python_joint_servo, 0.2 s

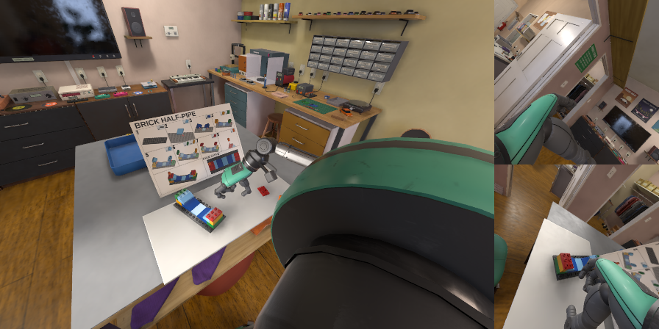R joints -29 58 28 115 87 -66 -49, 360 -371 84, 4 -3 -100, 62 78 0, 35, tips 15 12 111, 15 81 112, 6 44 74, -10 40 66, -21 39 60. L joints -23 12 80 143 95 -53 50, 281 449 426, 84 -54 -2, -53 -82 -22, 96, tips 15 12 123, 21 -106 124, 4 -106 125, -13 -107 122, -28 -104 102. Torso joints 325. Base. Head -51 36. Camera 77 -68 554, 48 -63 -62, -78 -63 4
right.servo_j([-0.512, 1.015, 0.482, 2.012, 1.524, -1.146, -0.853])
right.gripper.move(0.035)
right.move_thumb(0.015, 0.012, 0.111)
right.move_index(0.015, 0.081, 0.112)
right.move_middle(0.006, 0.044, 0.074)
right.move_ring(-0.010, 0.040, 0.066)
right.move_little(-0.021, 0.039, 0.060)
left.servo_j([-0.410, 0.204, 1.404, 2.500, 1.656, -0.925, 0.875])
left.gripper.move(0.096)
left.move_thumb(0.015, 0.012, 0.123)
left.move_index(0.021, -0.106, 0.124)
left.move_middle(0.004, -0.106, 0.125)
left.move_ring(-0.013, -0.107, 0.122)
left.move_little(-0.028, -0.104, 0.102)
torso.move(0.325)
base.move(0.000, 0.000, 0.000)
head.move(-0.891, 0.635)

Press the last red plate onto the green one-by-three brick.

right.servo_j([-0.580, 0.947, 0.558, 2.047, 1.421, -1.110, -0.736])
right.move_thumb(0.015, 0.013, 0.111)
right.move_index(0.015, 0.081, 0.111)
right.move_ring(-0.010, 0.041, 0.065)
